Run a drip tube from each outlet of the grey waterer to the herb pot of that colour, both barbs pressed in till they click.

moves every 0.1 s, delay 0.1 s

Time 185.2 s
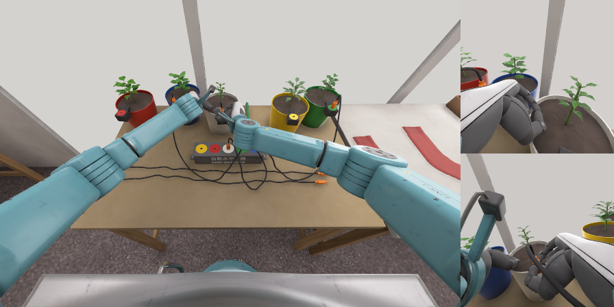C554 R492613375433556549555493583004t522534606i518559608m506545562e571581293 L478619394551571549569501427000t517461606i519449607m507457569e430582292 E500554

R510496497t499494500i499506499m500499502 L500490497
R519494494499499500500t497491501i499508500m500498506e523494498 L500484490t500501500i500498500m500500501
R527491493500497500500t496492501i499506500m500499508e532491496 L500481482t500507500i499491500m500500502
R531489494500494500500t497498500m500499507e538489494 L500483476t500510500i498487500m499500505
R531489497500492500500m500500506e538487493 L501486474t500509501m499500505
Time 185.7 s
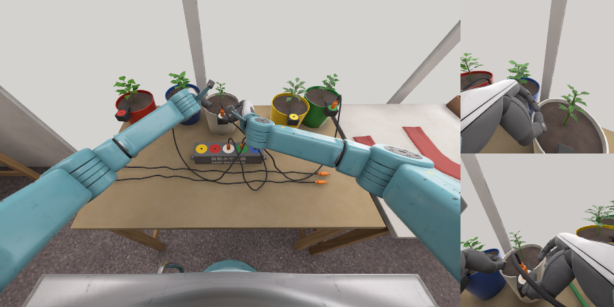C554 R501610372432556547553494585017t519524607i517568607m506544569e581579292 L478612389551571549569500428000t517464606i519443607m507457570e426582291 E500554

R527491499500491500500e533486494 L500491476t500505500i499494500m500500502
R522493500500491500500e526486494 L500494481t500502500m500500501
R514496500500494500500t499500500m500500501 L500497487
R509498501500496500500 L500499492
hold
